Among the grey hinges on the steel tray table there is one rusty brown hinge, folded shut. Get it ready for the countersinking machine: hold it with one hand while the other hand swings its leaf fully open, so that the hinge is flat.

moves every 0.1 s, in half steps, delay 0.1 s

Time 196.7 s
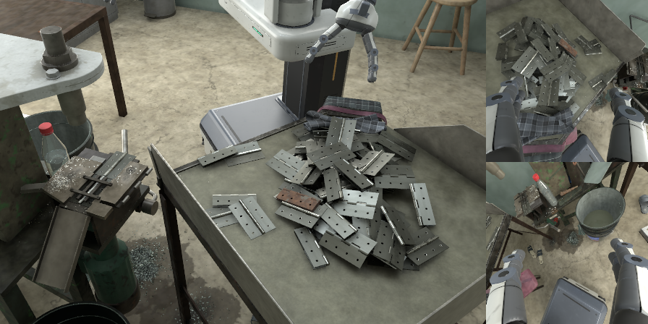C541 R408627598480576439428530562126t500425646i512574647m488574647e441589648 L557624480469578445406482527126t500575645i512426647m488426647e569585536

R499498502 L499498502
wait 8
R503498497499498502500t500501500i500499500m500499500 L499498497t500499500i500501500m500501500
R516498480498488506500t500509500i500491500m500491500 L491502484499504496500t500491500i500509500m500509500
R529496462498474512500t500512500i500488500m500488500 L481510465497510490500t500488500i500512500m500512500
R543496441494460521500t500511500i500489500m500489500 L469518444495516483500t500489500i500511500m500511500
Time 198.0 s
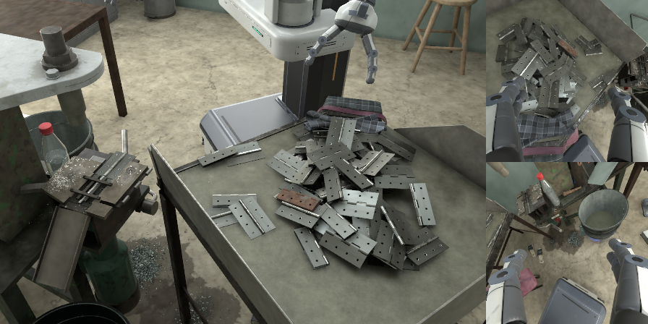C541 R411627594482575437421528555116t500433646i512565647m488565647e443589646 L555625476470578446406485531116t500567646i512434647m488434647e567586532

R554496428492448527500t500508499i500490499m500490499 L463522431494522475500t500492500i500511500m500511500
R561496420488440534500t500506500i500489500m500489500 L457526420493532466500t500493500i500511500m500511500
R564496417484434539500t500506500i500489500m500489500 L454528415492540459500t500494500i500511500m500511500
R564498419482434543500t500506500i500488500m500488500 L455528418491546454500t500494500i500511500m500511500
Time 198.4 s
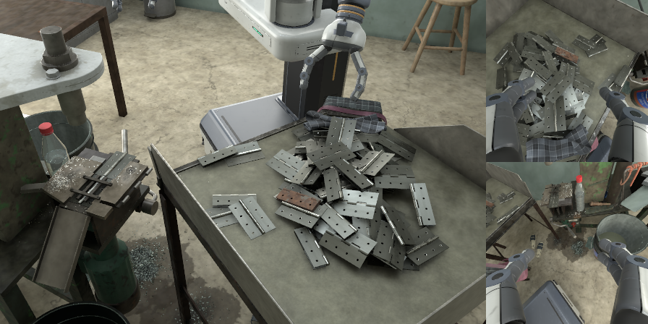C541 R424626577493567426402508516094t500442646i512553647m488553647e447593637 L546631460477582448414508551093t500558646i512447647m488447647e557588516

R562496423479436546500t500507500i500489500m500489500 L459526425489548454500t500494499i500511496m500511496
R561498426475438546500t500508500i500489500m500489500 L464524436491548454500t500493499i500510494m500510494
R560500428472440547500t500508500i500488500m500488500 L468522442493548455500t500492500i500506496m500506496
R560500430471442549500t500509500i500488500m500488500 L469520444493548455500t500491497i500502497m500502497
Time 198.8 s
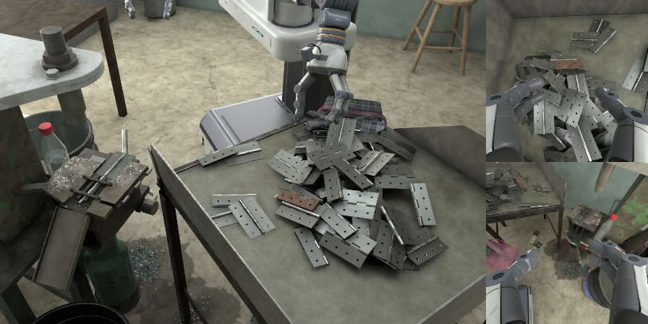C541 R437626561508555417407474474072t500451646i512539647m488539647e449598629 L539637446487585449444536575073t500550645i512460642m488460642e547591501

R559500432468444552500t500509500i500488500m500488500 L472520449493548455500t500494497i500500499m500500499
R559502432464448553500t500509500i500488500m500488500 L475520452495550456500t500495501i500506499m500506499
R561504433461452554500t500511500i500489500m500489500 L476520455495550456500t500499498i500499500m500499500
R561506433460456556500t500512500i500494500m500494500 L478518456495550456500t500498497i500499500m500499500
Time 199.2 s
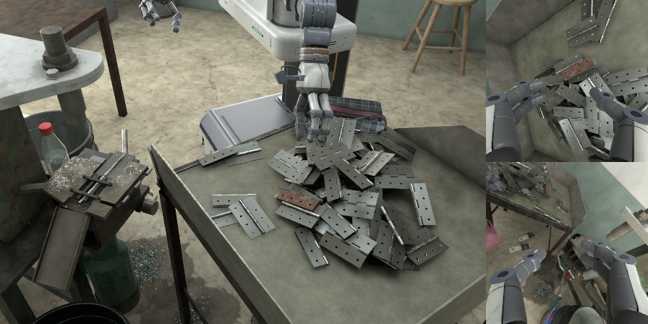C541 R450627545523540411439435455047t500462646i512525647m488525647e452605619 L533642435496586449489551585063t500543644i512463641m488463641e537594491

R561508433458458557500t500512500i500496500m500496500 L479520458497550456500
R564510430457462559500t500512500 L478520460497550454500
R568512429455468560500t500507498i500492498m500492498 L480520461497550454500
R572514426453472559500t500503500i500499500m500499500 L480524461499550457500
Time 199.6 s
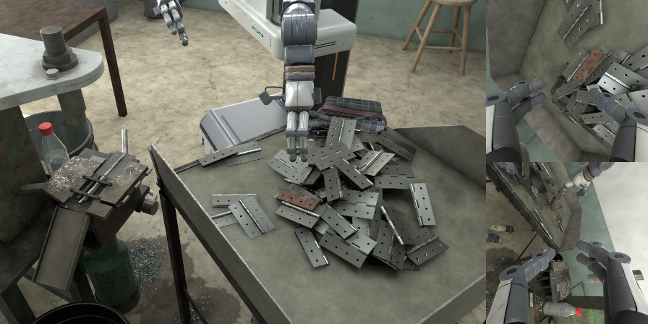C541 R463629530533525409485406469028t500476646i512521647m488521647e457614607 L529647426505584447536548580064t500541640i512460641m488460641e529599484

R572516424453476559500t500502500 L481526459498548459500
R568518429459482555500 L482528462500540466500
R560518441466488545500 L486528463500528477500
R545516457478492532500 L490524469498514489500
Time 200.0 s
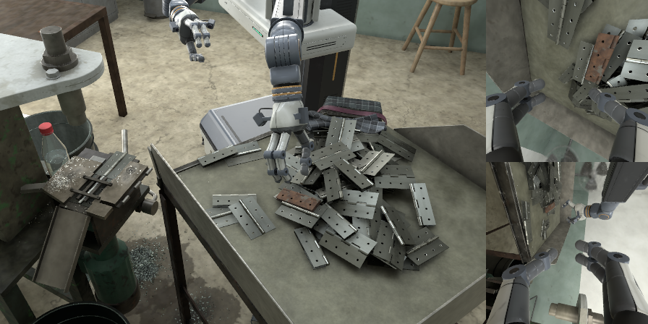C541 R477633515539513409525403497026t500477646i512521647m488521647e465623594 L525654417509582444568536564064t500541640i512460641m488460641e524605476

R532510471484494522500 L493520478
R516504487491498512500 L495510490
R506500496
hold
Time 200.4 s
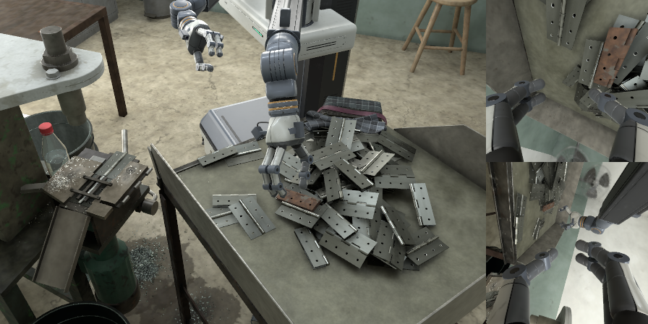C541 R482635510539511409535407504026t500478646i512521647m488521647e468626589 L524657414509582443570535562064t500541640i512460641m488460641e523608474

hold
L501496503
hold
R499494504 L501494503
R501492504 L501492504
hold
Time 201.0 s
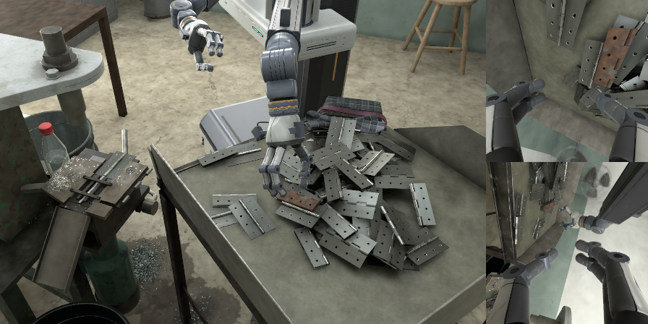C541 R481634511539511409535407504026t500478646i512521647m488521647e468626590 L524657414509582443569536563064t500541640i512460641m488460641e523608474

hold
R499498502
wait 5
L512508491501498496500
L523520483502498494500
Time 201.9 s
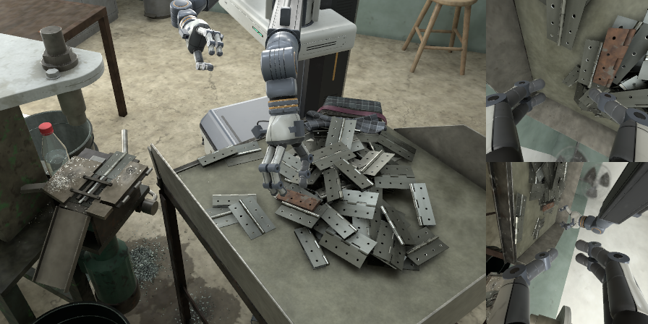C541 R481634511539511409535407504026t500478646i512521647m488521647e468626590 L525657414510582443570535563064t500541640i512460641m488460641e523608473

L532526477503496492500
L535524481501496492500
L533524484
L528524489
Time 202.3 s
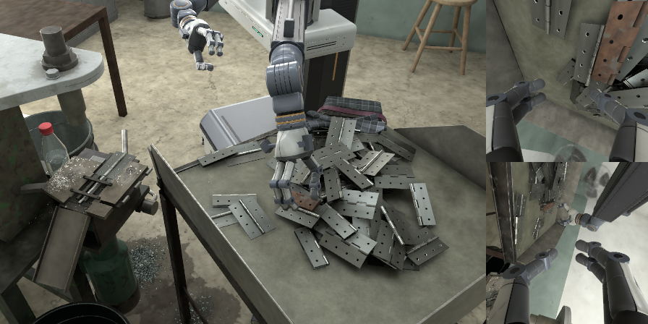C541 R481634511539511409535407504026t500478646i512521647m488521647e468626590 L532663409515582445570531565064t500541640i512460641m488460641e526613468

L517520495
L506514500
L498508506
L492504510
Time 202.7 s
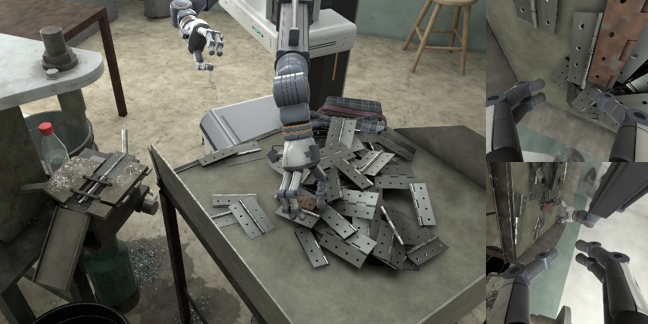C541 R481634511539511409535407504026t500478646i512521647m488521647e468626590 L533667409515582445570531565064t500541640i512460641m488460641e528617468

L488502515
L484502515
L481504518
L477504522
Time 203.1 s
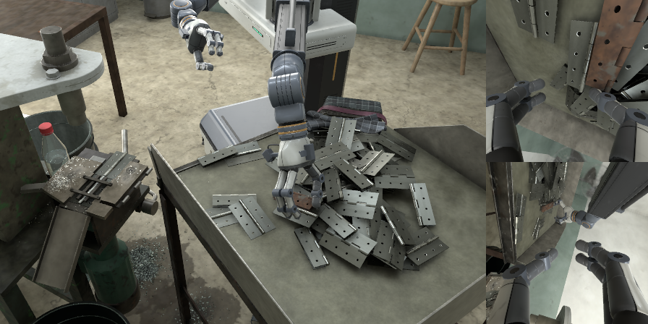C541 R481634511539511409535407504026t500478646i512521647m488521647e468626590 L530669412516582445570531565064t500541640i512460641m488460641e525618471

L474504525
L474506525
L474506525
L475504523
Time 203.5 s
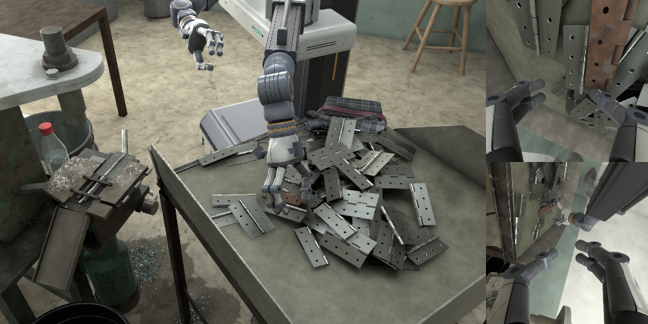C541 R481634511539511409535407504026t500478646i512521647m488521647e468626590 L525671417515582445570531565064t500541640i512460641m488460641e521619475

L481504518
L484502515
L490500511
L493500508
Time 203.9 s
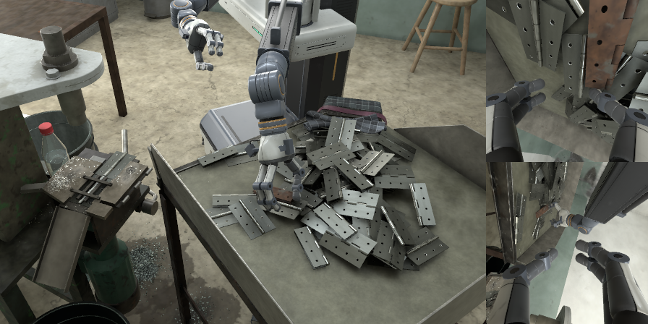C541 R481634511539511409535407504026t500478646i512521647m488521647e468626590 L522672420516582445570531565064t500541640i512460641m488460641e518620478

hold
hold
L499496502
hold
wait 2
